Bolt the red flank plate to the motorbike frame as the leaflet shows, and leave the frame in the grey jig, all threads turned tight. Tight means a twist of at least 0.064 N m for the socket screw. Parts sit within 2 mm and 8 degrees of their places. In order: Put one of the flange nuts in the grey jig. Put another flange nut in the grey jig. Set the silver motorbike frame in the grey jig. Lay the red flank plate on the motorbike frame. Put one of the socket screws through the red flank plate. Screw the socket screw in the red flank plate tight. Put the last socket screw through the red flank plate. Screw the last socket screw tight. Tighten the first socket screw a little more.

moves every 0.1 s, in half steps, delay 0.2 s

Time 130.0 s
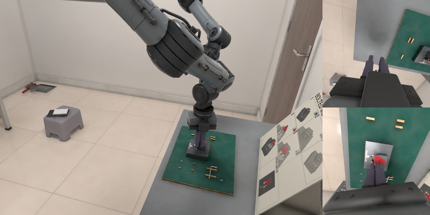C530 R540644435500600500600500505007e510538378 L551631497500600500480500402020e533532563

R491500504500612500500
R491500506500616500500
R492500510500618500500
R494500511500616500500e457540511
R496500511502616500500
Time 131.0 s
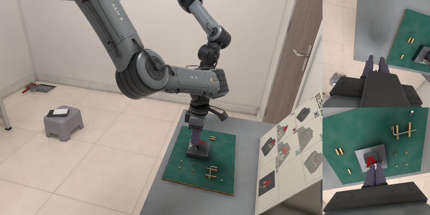C530 R538644439500600500462500408007e493554382 L550631497500600500480500402020e533532563

hold
hold
hold
R498500498500492500500
R497500496500450500500
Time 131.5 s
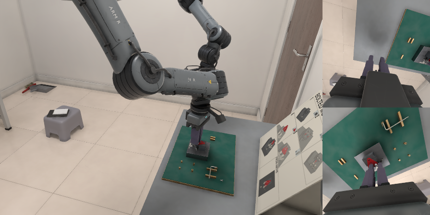C530 R538644440500600500445500417013e490556384 L551631497500600500480500402020e533532563

R498500492500406500500
R500500488502388500500
R499500486500384500500
R502500489500384500500e532470485
R506500491500384500500
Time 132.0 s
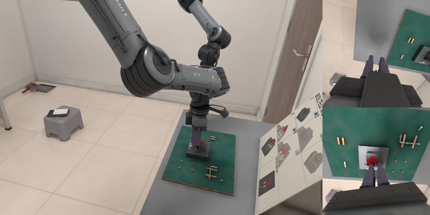C530 R537644437500600500523500403013e498550379 L551631497500600500480500402020e533532563

R506500491500382500500
R509498494500384502500
R511500496500384502500
R512500498500392500488
R506500499500434500500
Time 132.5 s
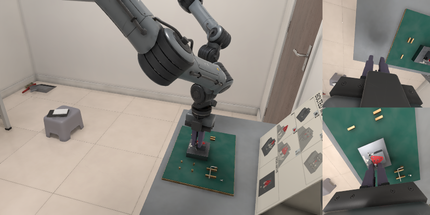C530 R539644436500600500594500467013e506542377 L550631497500600500480500402020e533532563

R500498502500478500500
R500500500500496500500
hold
hold
R500500500500510500500
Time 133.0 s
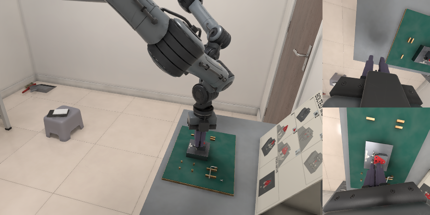C530 R540644435500600500600500508007e511537378 L550631497500600500480500402020e533532563

R496500501500550500500
R492500502500594500500
R491500504500614500500e458540496
R491500506500616500500
R491500508500616500500
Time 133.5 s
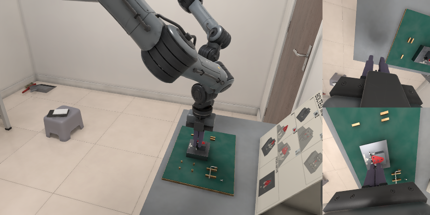C530 R539644436500600500592500461007e508541377 L550631497500600500480500402020e533532563

R494502509500616500500
R496502511500616500500
R499500513500616500500
R500500512500616498500
R502500512502608498510e460532523
